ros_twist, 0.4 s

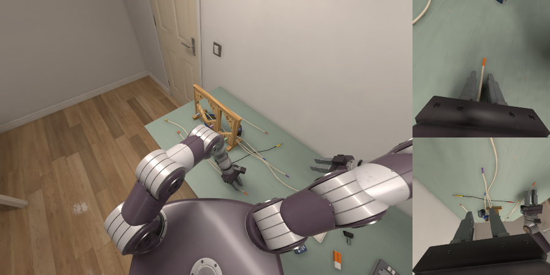R 312 -503 205, 49 42 -76, -72 69 -8, 36. L 272 -177 20, -42 -48 -77, -75 66 0, 24. Base. Head 0 54. Camera 15 -4 825, 59 0 -81, 0 -100 0

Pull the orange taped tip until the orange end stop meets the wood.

right_twist: {linear: {x: 0.000, y: 0.000, z: 0.000}, angular: {x: 0.00, y: 0.00, z: 0.00}}
right_gripper: {position: 0.036}
left_twist: {linear: {x: -0.001, y: 0.001, z: -0.004}, angular: {x: 0.00, y: 0.00, z: 0.00}}
left_gripper: {position: 0.024}
cmd_vel: {linear: {x: 0.000, y: 0.000}, angular: {z: 0.000}}
head: {pan: 0.00, tilt: 0.00}
